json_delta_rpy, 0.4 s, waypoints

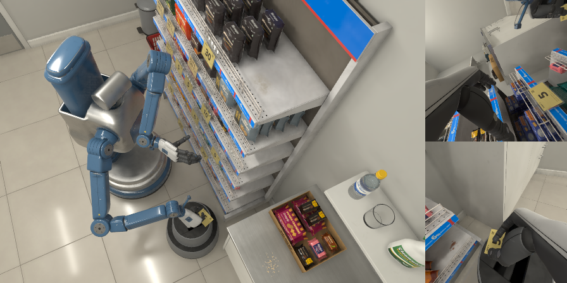R 708 -303 486, 11 58 -81, 84 -49 -24, 9, tips 21 45 177, 22 87 178, 9 62 106, -14 57 94, -30 55 85. L 572 -77 922, 73 65 -20, -67 74 -5, 136, tips 21 16 175, 30 -148 177, 6 -149 178, -18 -150 173, -40 -147 146. Camera 881 -805 2550, -12 44 -89, 94 33 4

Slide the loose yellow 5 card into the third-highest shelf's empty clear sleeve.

{"right": {"position": {"x": 3.6, "y": -0.7, "z": -61.7}, "rotation": {"roll": -0.5, "pitch": -0.1, "yaw": 1.1}, "thumb": {"thumb_x": 0.3, "thumb_y": -0.1, "thumb_z": -0.2}, "index": {"index_x": 0.1, "index_y": 0.9, "index_z": 0.0}, "middle": {"middle_x": -0.1, "middle_y": -0.1, "middle_z": 0.0}, "ring": {"ring_x": -0.1, "ring_y": 0.1, "ring_z": 0.1}, "little": {"little_x": 0.4, "little_y": -0.1, "little_z": 0.2}}, "left": {"position": {"x": 0.1, "y": -0.1, "z": -0.7}}}
